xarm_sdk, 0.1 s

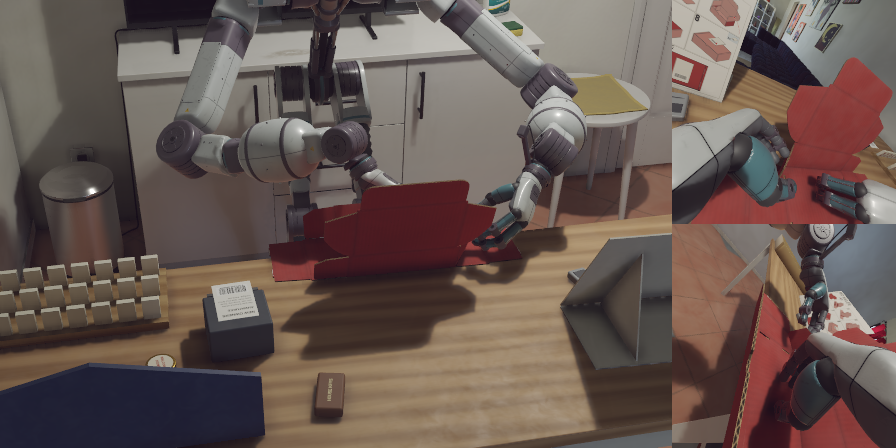R 761 15 804, 41 -9 -91, 40 91 9, 31, tips 19 34 152, 29 86 154, 6 84 153. L 804 174 856, -10 -86 -49, -98 2 17, 37, tips 21 -29 153, 30 -87 154, 6 -87 154. Base. Camera 2344 -412 1902, -83 15 -54, 18 98 0
right.set_servo_cartesian([761.0, 14.8, 803.8, 174.4, 23.9, 154.3])
right.set_gripper_position(222)
right.move_thumb(18.9, 33.8, 151.7)
right.move_index(29.4, 86.3, 154.1)
right.move_middle(6.0, 84.3, 153.4)
left.set_servo_cartesian([803.9, 173.8, 856.2, 160.7, -58.5, -74.3])
left.set_gripper_position(264)
left.move_thumb(21.2, -29.2, 153.1)
left.move_index(30.4, -86.6, 154.2)
left.move_middle(6.0, -86.6, 154.0)
base.move(0.0, 0.0, 0.0)

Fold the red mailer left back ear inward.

right.set_servo_cartesian([763.5, 12.1, 789.8, 175.0, 23.8, 154.5])
right.set_gripper_position(227)
right.move_thumb(21.9, 33.2, 152.5)
right.move_index(29.5, 84.1, 153.8)
right.move_middle(6.0, 85.3, 153.9)
left.set_servo_cartesian([788.4, 200.0, 849.1, 172.6, -56.4, -84.4])
left.set_gripper_position(263)
left.move_thumb(21.4, -29.9, 153.0)
left.move_index(30.4, -85.9, 154.0)
left.move_middle(6.0, -86.5, 154.0)
base.move(-0.2, 0.0, 0.0)
